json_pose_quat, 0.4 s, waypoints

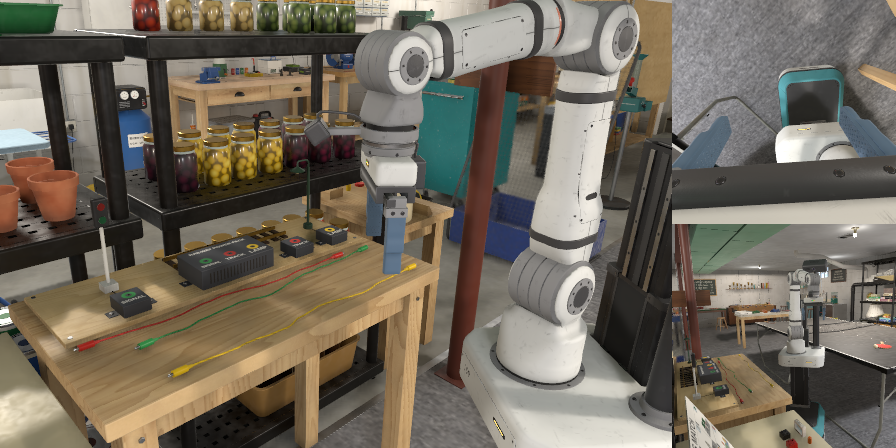R 397 165 321, 0 0 -100, 0 -100 0, 110. Base. Camera 537 804 592, -12 -93 -35, -99 11 3
{"arm": {"position": [0.397, 0.165, 0.321], "rotation": [0.001, 1.000, 0.000, 0.001], "gripper": 0.110}, "base": [0.000, 0.000, 0.000]}

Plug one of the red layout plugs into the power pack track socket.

{"arm": {"position": [0.398, 0.164, 0.320]}, "base": [0.039, 0.003, -0.103]}
